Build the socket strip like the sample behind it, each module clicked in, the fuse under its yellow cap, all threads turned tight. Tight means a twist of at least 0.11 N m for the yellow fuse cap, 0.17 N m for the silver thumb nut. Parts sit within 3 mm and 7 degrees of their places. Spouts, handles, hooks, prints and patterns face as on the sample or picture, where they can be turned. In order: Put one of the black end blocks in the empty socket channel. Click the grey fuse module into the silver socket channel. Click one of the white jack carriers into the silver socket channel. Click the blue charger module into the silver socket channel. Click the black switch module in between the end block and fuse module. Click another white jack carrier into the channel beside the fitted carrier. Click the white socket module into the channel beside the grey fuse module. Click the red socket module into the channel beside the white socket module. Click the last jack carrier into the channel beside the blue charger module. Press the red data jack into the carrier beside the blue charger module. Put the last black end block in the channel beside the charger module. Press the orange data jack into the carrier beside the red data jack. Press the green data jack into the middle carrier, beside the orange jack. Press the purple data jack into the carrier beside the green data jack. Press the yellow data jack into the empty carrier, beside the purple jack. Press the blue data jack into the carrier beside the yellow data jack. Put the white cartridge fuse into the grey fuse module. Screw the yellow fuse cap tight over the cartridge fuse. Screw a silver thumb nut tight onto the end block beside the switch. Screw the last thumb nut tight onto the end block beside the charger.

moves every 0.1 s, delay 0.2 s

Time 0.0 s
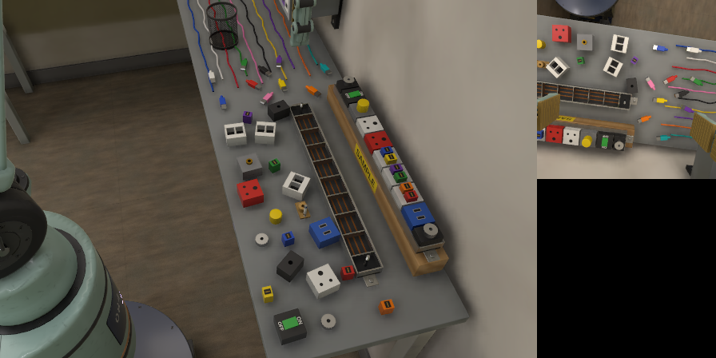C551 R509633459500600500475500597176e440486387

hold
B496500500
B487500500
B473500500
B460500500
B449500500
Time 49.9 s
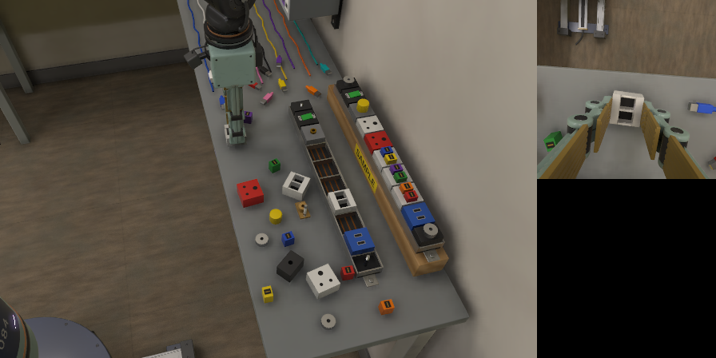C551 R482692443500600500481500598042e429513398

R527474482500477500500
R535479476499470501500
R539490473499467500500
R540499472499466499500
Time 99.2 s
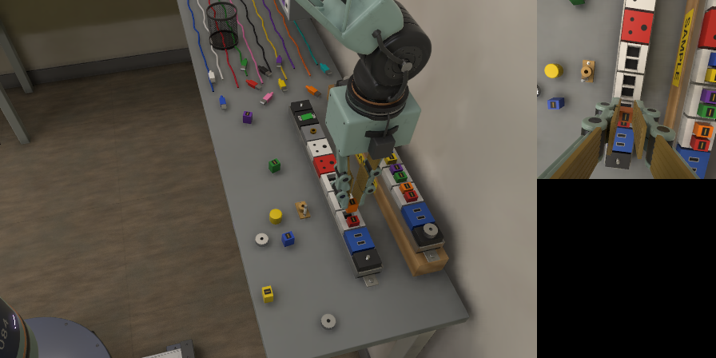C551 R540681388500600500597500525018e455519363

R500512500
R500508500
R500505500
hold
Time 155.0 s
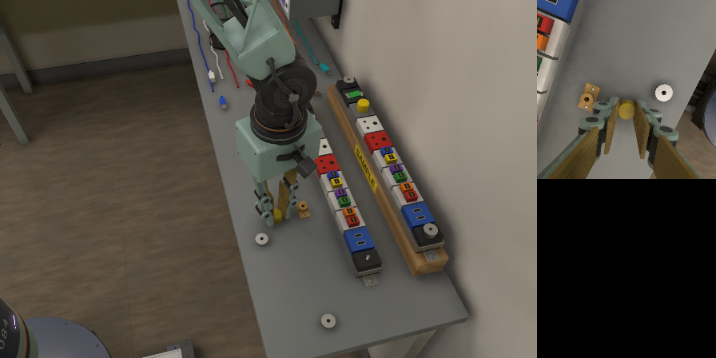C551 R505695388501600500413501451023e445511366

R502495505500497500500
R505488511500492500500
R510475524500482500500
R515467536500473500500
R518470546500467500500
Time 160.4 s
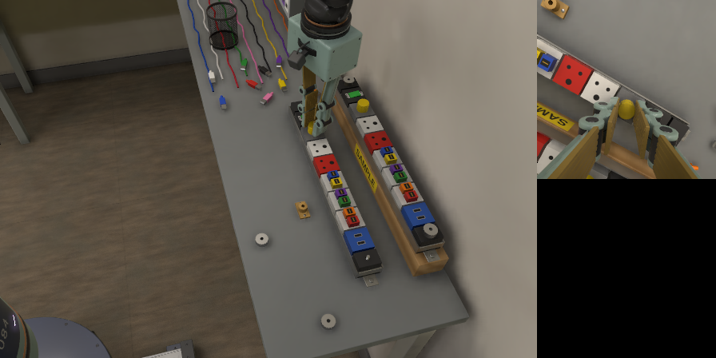C551 R526686441500600500445500584023e449525394

R500502500501542500500
R500502500501541500500
R500502500501541499500
R500502500500542499500
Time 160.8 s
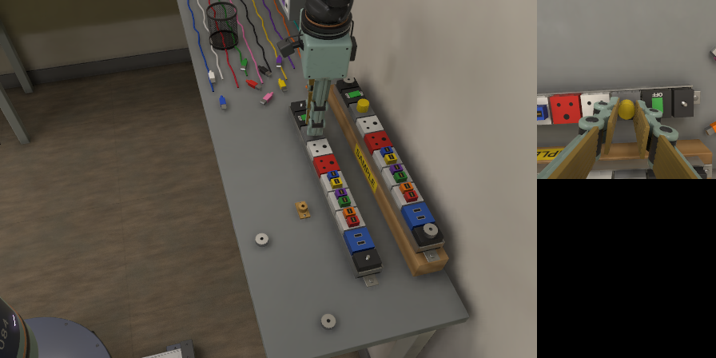C551 R526686441500600500502500600023e449526394

R500502500500542500500
R500502500501542500500
R500502500501542500500
R500502500500542499500
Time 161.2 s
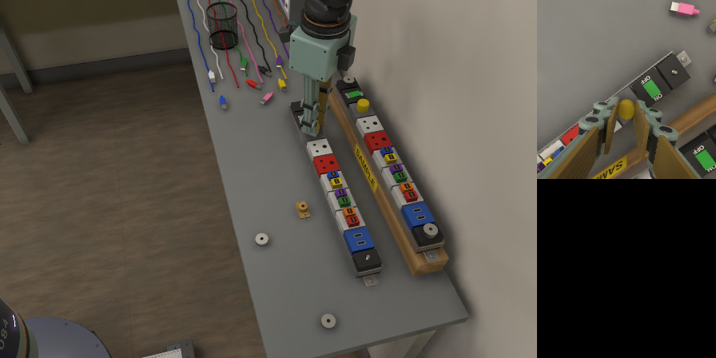C551 R526686441501600499551500586023e449526394

R500502500501541500500
R500502500501541500500
R500502500501542500500
R500502500500542499500
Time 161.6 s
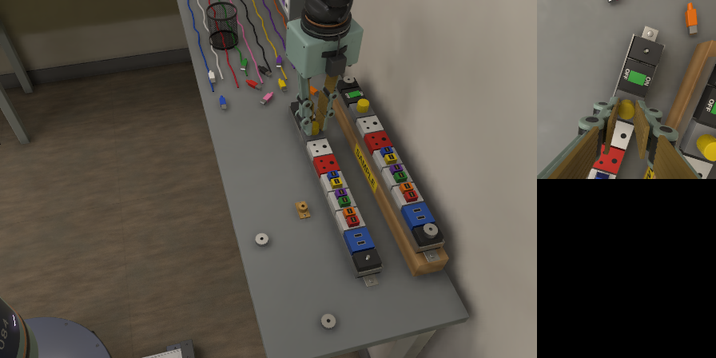C551 R526686441500600500593500536023e449526393

R500502500500541499500
R500502500500540500500
R500502500500533500500
R500502500500523500510
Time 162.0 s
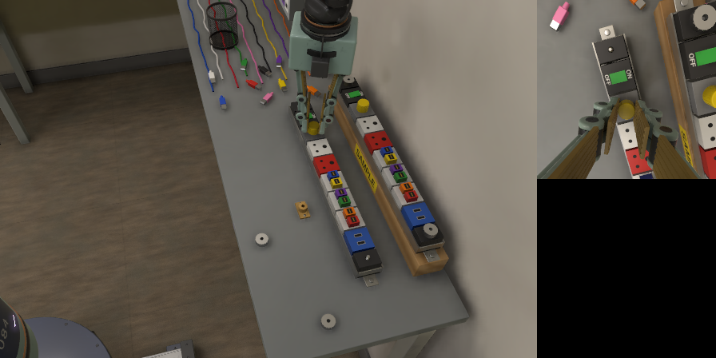C551 R526686441500600500598500478023e449525393

R500502500500505499507
R500502500500488500500
R500501500500473500500
R500500500500464500500
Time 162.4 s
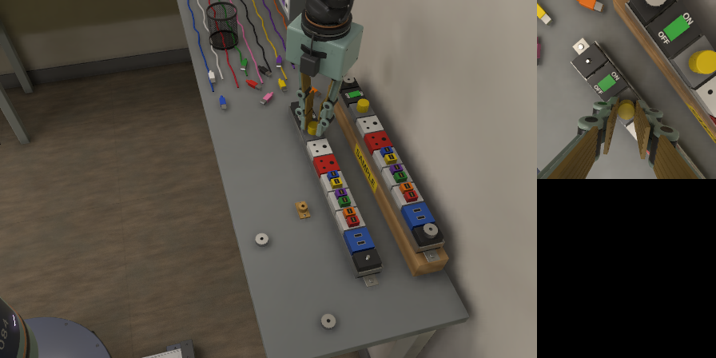C551 R526686441500600500586500449030e449526393

R500500500500460500500
R500500500500459500500
R500500500500459500500
R500500500500459500500
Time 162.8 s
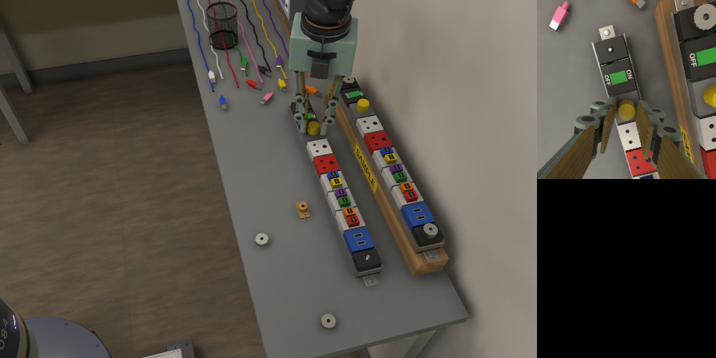C551 R526686441500600500600500492031e449526394

R500500500500459499500
R500500500500459500500
R500500500500459500500
R500500500499459500500
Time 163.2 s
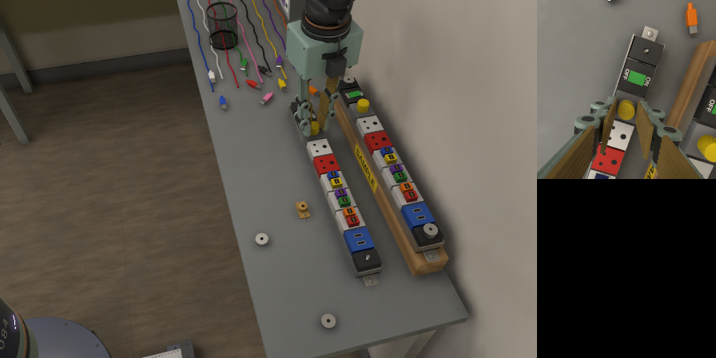C551 R526687441500600500587499549031e449526393

R500500500499459500500
R500500500500459500500
R500501499500459500500
R500500500500459500500
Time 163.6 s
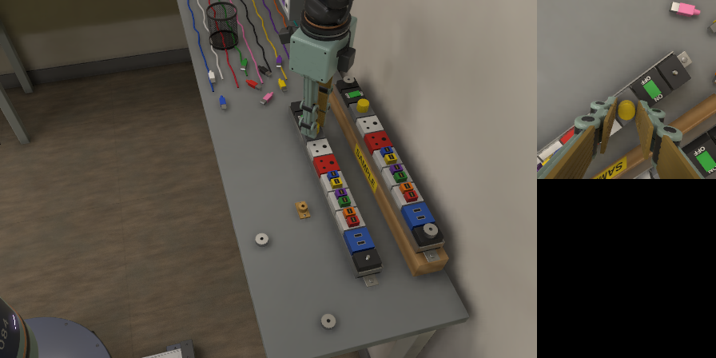C551 R526686441500600500544500590031e449526394

R500499501500459500500
R500500500500459500500
R500500500500459500500
R500500500500459500500
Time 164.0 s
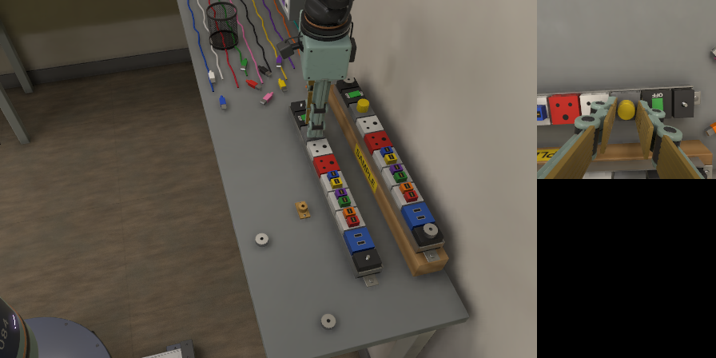C551 R526686441500600500486500599031e449526393

R500500500500459500500
R500500499500459500500
R500500500500459499500
R500500500499459499500
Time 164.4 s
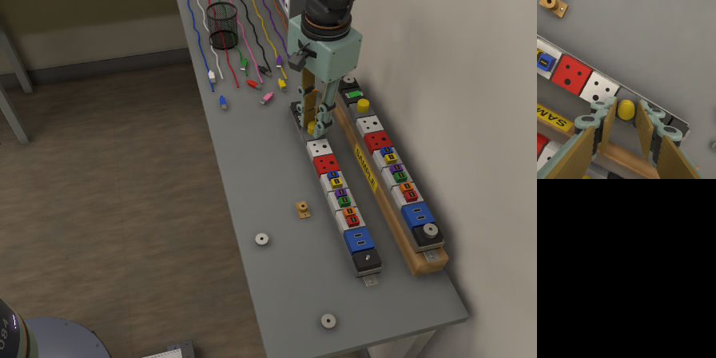C551 R526686441500600500433500575031e449526393

R500500500499459500500
R500501500500459500500
R500500500500459500500
R500499500500459500500
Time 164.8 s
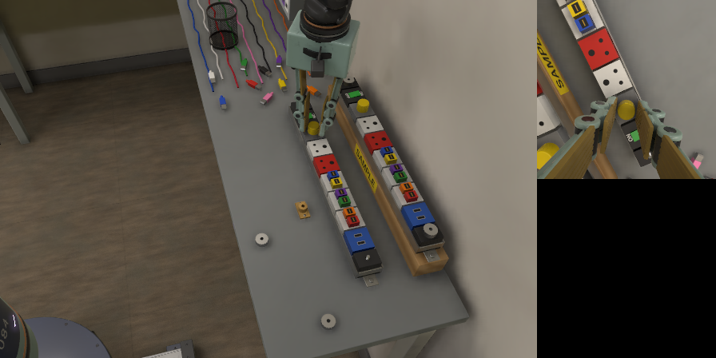C551 R526686441501600500403501525031e449526394

R500500500500459500500
R500501500500459500500
R500500500500459500500
R500500500499459500500
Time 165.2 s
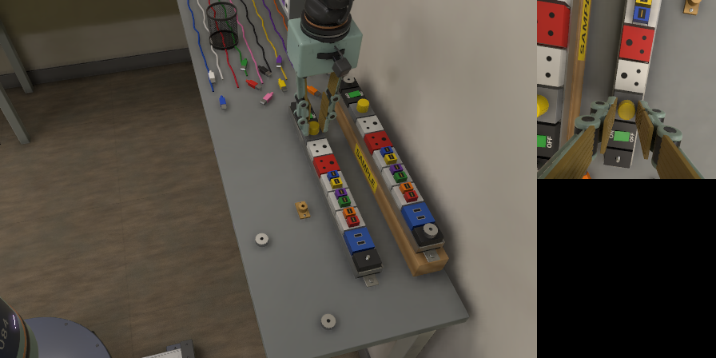C551 R526686441500600500406500466031e449526393

R500500500499459500500
R500500501500459500500
R500500500500459500500
R500500499500461500500
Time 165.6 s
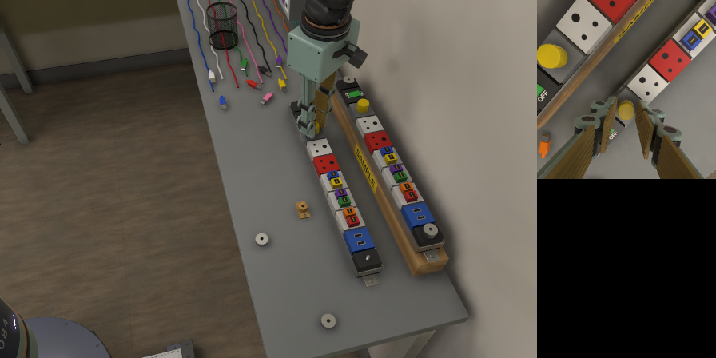C551 R526687441500600500441500419031e449526394

R500500500500468500500
R500500500500477500500
R500500500500488500500
hold
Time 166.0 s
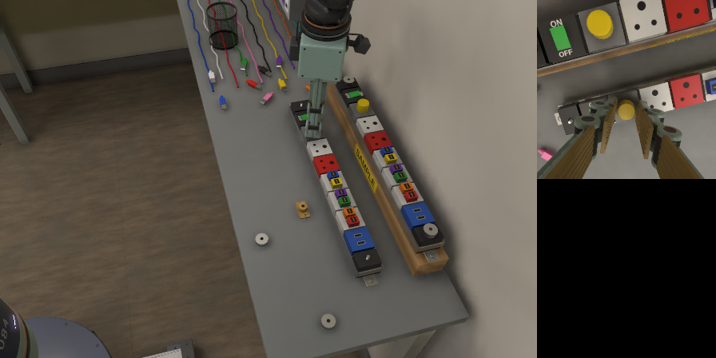C551 R526687441500600500487500401031e449526394

hold
R500500500500500500486
hold
hold
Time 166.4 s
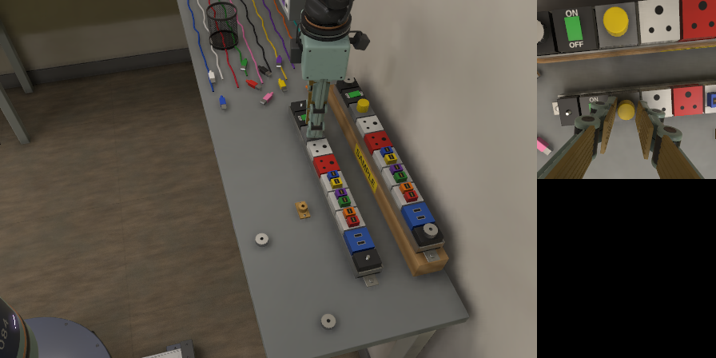C551 R526687441500600500502500400031e449526394

hold
hold
hold
R500500500500500500490
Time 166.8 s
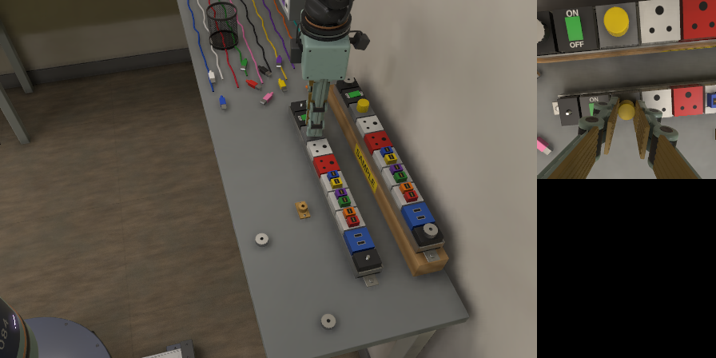C551 R526687441500600500502500400024e449526394

hold
hold
hold
hold
R500500500500508500500
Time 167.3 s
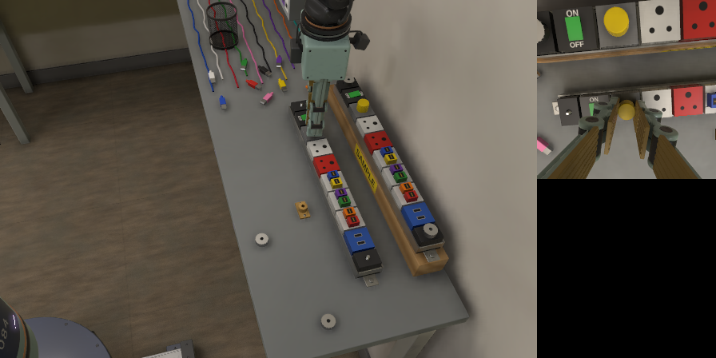C551 R526687441500600500502500400023e449526394

R500501500500517500500
R500501500500528500500
R500501500500535500500
R500501500500540500500
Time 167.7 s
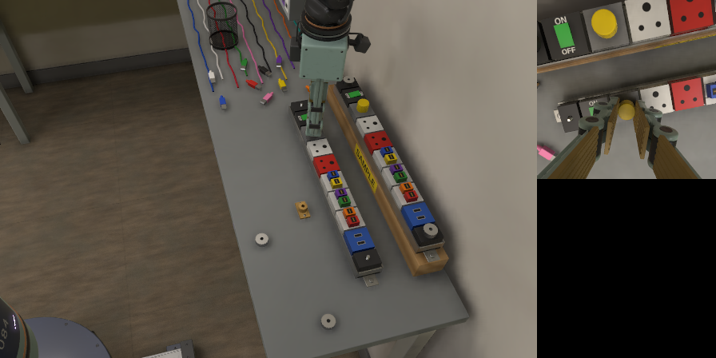C551 R526687441500600500486500401023e449526394

R500501500500541500500
R500501500500541499500
R500501500500540499500
R500501500500540500500
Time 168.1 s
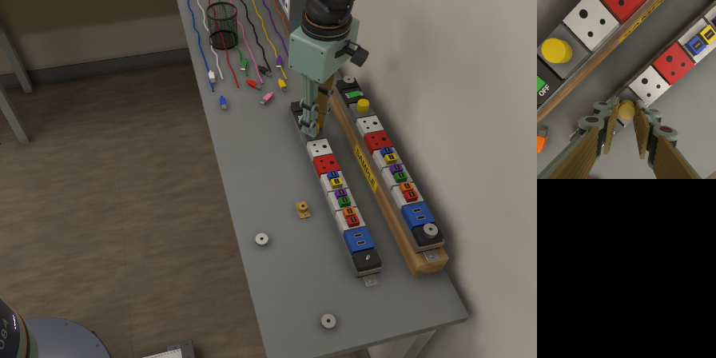C551 R526687441500600500435500424023e449526394

R500501500501540500500
R500501500501540500500
R500501500500540500500
R500501500500541500500
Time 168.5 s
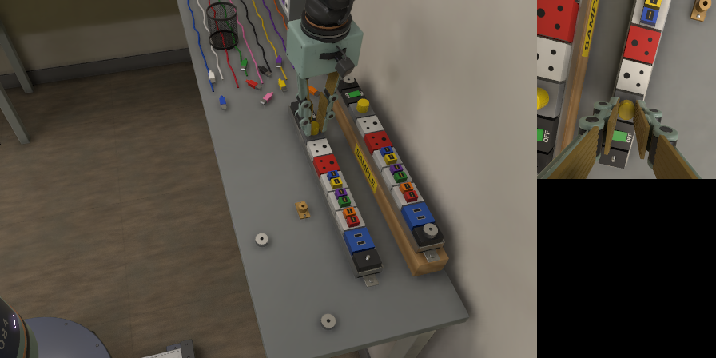C551 R526687441500600500404500472023e449526394

R500501500500541500500
R500501500500541500500
R500501500500540500500
R500501500500540500500
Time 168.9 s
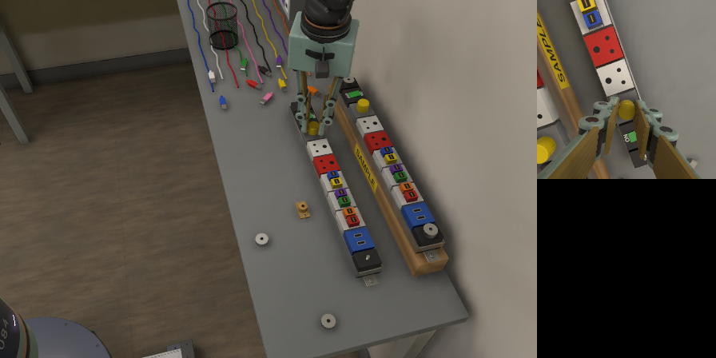C551 R526687441500600500403500523023e449526394

R500501500500540500500
R500501500500541500500
R500501500500541500500
R500500500500540500500
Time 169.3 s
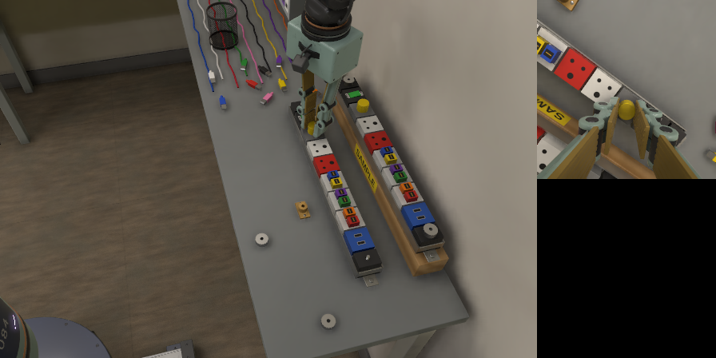C551 R526687441500600500437500577023e449526394

R500500500500540500500
R500500500500540500500
R500500500500541500500
R500500500500541500500
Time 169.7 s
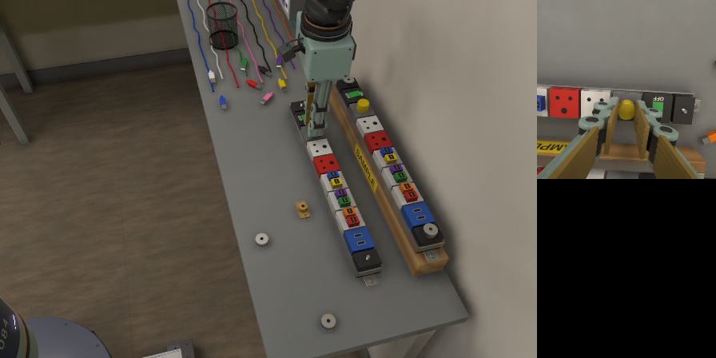C551 R526687441500600500483500598023e449526393

R500500500500541500500
R500500500500540500500
R500500500500540500500
R500500500500540500500
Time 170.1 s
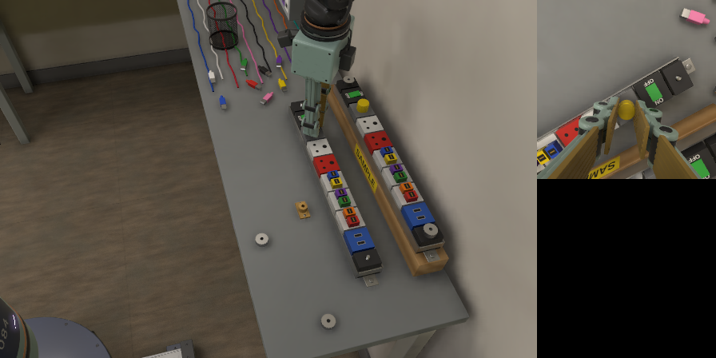C551 R526687441501600500540499591023e449526393

R500500500500540500500
R500500500500541500500
R500500500500541500500
R500500500501540501500
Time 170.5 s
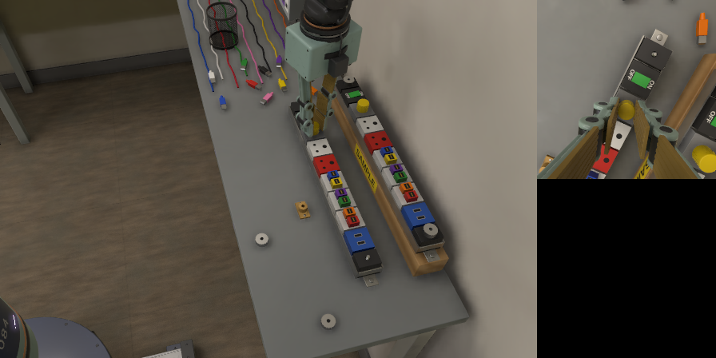C551 R526687441501600500588499548023e449526394

R500500500501540500500
R500500499501541500500
R500500500500541500500
R500500500500540501500
